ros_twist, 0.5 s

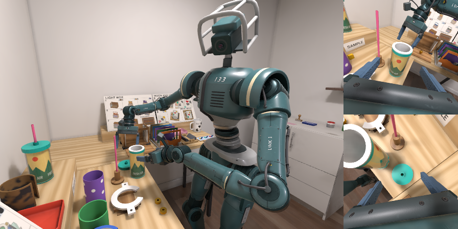R 437 -311 117, 18 28 -94, 90 -43 4, 103. L 374 -102 155, 33 -88 -34, -94 -35 0, 108. Base. Camera 599 570 517, -44 -87 -23, -89 45 2

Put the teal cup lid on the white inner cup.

right_twist: {linear: {x: 0.016, y: -0.002, z: -0.019}, angular: {x: -0.50, y: 0.29, z: 0.19}}
right_gripper: {position: 0.108}
left_twist: {linear: {x: 0.000, y: 0.000, z: 0.000}, angular: {x: 0.00, y: 0.00, z: 0.00}}
left_gripper: {position: 0.108}
cmd_vel: {linear: {x: 0.000, y: 0.000}, angular: {z: 0.000}}
